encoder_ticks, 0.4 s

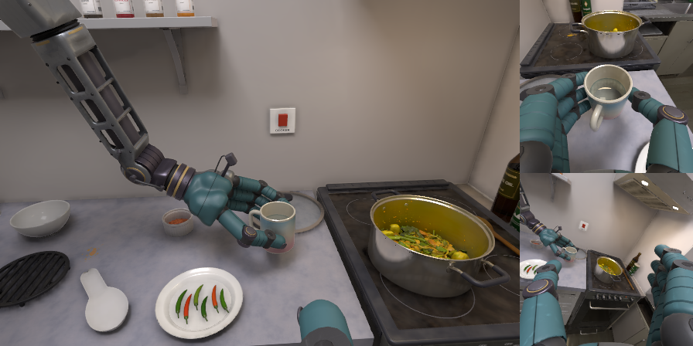R joints 27 23 3 138 101 65 -108, 631 -92 400, 63 77 -7, 72 -55 42, 202, tips 0 -119 232, 37 116 235, 0 116 235, -37 116 235. L joints 35 48 -7 102 96 49 -73, 777 403 82, 75 -47 -47, -53 -85 0, 79, tips 0 57 231, 37 -44 234, 0 -50 234, -37 -48 235. Torso joints 218. Camera 453 -116 527, 43 79 -44, 87 -48 -2
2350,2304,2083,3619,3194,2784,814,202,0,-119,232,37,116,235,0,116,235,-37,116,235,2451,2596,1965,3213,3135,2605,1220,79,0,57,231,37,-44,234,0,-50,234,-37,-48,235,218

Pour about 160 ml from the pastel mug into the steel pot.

2350,2304,2083,3620,3194,2785,814,202,0,-119,232,37,116,235,0,116,235,-37,116,235,2450,2591,1966,3215,3135,2606,1223,64,0,35,227,37,-32,232,0,-38,232,-37,-36,232,218
